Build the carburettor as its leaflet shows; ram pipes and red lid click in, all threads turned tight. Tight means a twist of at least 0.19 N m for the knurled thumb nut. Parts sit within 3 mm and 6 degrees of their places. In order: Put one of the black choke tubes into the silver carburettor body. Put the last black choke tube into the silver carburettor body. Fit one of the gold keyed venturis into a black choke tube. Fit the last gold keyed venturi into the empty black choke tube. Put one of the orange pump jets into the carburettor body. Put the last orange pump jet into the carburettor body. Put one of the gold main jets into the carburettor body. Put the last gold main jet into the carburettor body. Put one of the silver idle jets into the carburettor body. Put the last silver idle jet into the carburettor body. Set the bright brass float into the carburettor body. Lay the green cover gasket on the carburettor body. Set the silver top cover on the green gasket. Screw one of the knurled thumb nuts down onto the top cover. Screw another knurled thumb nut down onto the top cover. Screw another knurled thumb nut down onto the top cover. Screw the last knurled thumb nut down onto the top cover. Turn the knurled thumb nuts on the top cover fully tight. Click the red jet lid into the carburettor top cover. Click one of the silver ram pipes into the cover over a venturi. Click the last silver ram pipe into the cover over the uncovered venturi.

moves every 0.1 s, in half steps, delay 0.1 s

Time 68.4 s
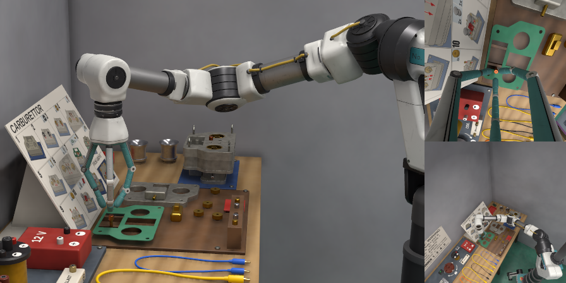C516 R446641616500600500593500464019t500484699i514508699m486508699e511587675

R510530497
R507528498t500502500i498499500m502499500
R505520498t500505500i496498500m503498500
R503510499i496498500m503498500
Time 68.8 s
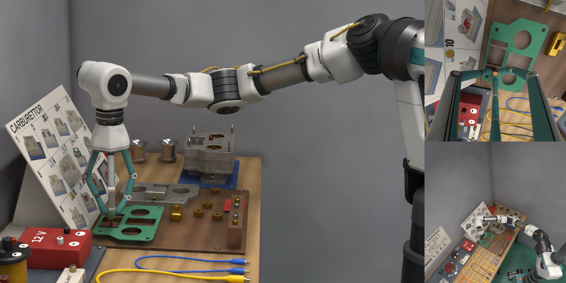C516 R446647615500600500593500464017t500485699i513507699m487508699e512589675

Rt500505500i496498500m503498500
Rt500505500i496498500m503498500
Rt500501500i496498500m504498500
Rt500503499i495497498m504497498
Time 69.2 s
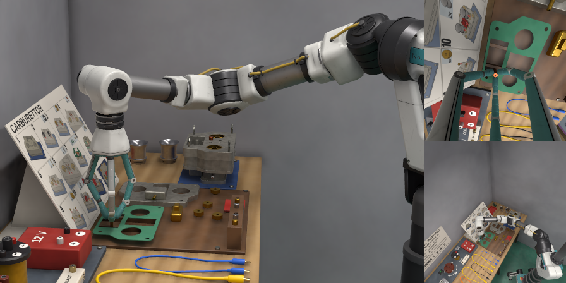C516 R446648615500600500593500464009t500491700i510506700m490506700e512589675

Rt500508496i489493495m511493495
R503494499t500514494i483490492m517491492
R503476499m517491493
R504456499t500512496
